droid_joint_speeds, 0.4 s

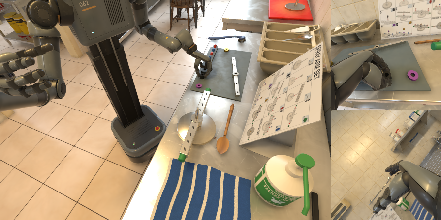R joints 15 23 32 107 -88 58 -143, 546 -280 1349, 30 95 11, 93 -32 18, 96, tips 17 -13 122, 29 106 123, 6 107 125, -18 107 121. L joints -32 12 -5 128 -9 -56 67, 415 338 889, 33 -27 -91, -63 -78 1, 18, tips 16 -27 123, 25 -62 125, 6 -62 124, -13 -40 61. Torso joints 746. Base. Camera 955 -247 1529, -56 33 -76, 59 80 -9

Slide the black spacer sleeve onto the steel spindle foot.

[0.00, 0.00, 0.00, 0.00, 0.00, 0.00, 0.00, 0.00, 0.000, 0.000, 0.000, 0.000, 0.000, 0.000, 0.000, 0.000, 0.000, 0.000, 0.000, 0.000, 0.03, 0.02, 0.01, 0.14, 0.03, -0.17, -0.02, 0.97, 0.000, 0.000, 0.000, 0.000, 0.000, 0.000, 0.000, 0.000, 0.000, 0.000, -0.003, -0.006, 0.000, 0.000, 0.000, 0.000]
